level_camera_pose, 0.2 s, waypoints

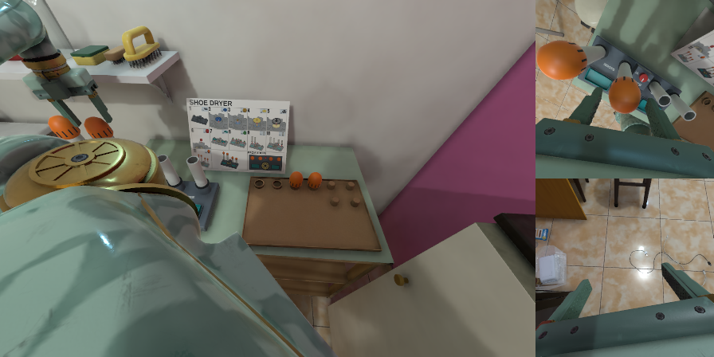R 96 878 -594, -4 81 -59, -97 -16 -16, 110. L -491 279 464, -1 100 0, 97 1 26, 68. Base. Head 50 49. Camera 1394, 0 75 66, 100 0 0
R524720102496581441403484484110 L377570366499600500597501526068 B500500500 E500500

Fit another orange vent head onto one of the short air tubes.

L380560366499600500597501524068
